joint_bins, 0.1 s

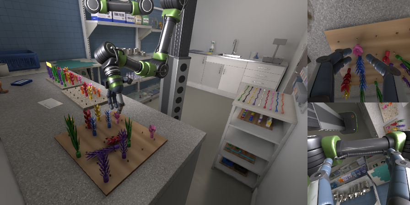R joints 0 79 129 0 111 0, 258 -222 1550, 0 0 -100, 100 0 0, 126, tips 0 -75 146, 12 74 147, -12 74 147. L joints 21 8 106 -41 -103 -112, 459 443 1002, 0 0 -100, -23 97 0, 33, tips 0 26 146, 12 -25 147, -12 -25 147. Torso joints 745. Base. Camera 558 1020 1324, -40 -80 -45, -91 41 6

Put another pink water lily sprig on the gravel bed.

128 128 128 128 128 128 255 128 128 128 128 128 128 128 128 128 128 127 127 128 130 130 67 128 128 128 128 128 128 128 128 128 128 128 128 128
